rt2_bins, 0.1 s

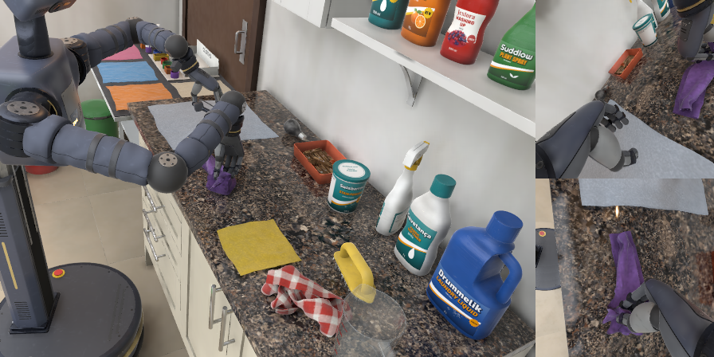R 519 -82 776, -26 -58 -77, 32 70 -64, 0, tips 15 40 125, 23 53 126, 4 52 126, -12 47 122, -28 49 109. L 489 215 847, 0 0 -100, -99 16 0, 45, tips 15 -17 124, 21 -76 125, 4 -77 125, -13 -77 122, -28 -78 109. Base. Camera 434 -1147 1509, 18 81 -56, 98 -13 12

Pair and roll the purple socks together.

0 129 130 125 121 131 128 255 128 128 128 128 128 128 128 128 128 128 128 128 128 128 128 128 128 128 128 128 128 137 128 128 128 128 128 128 128 128 128 128 128 128 128 128 128 128 128 128
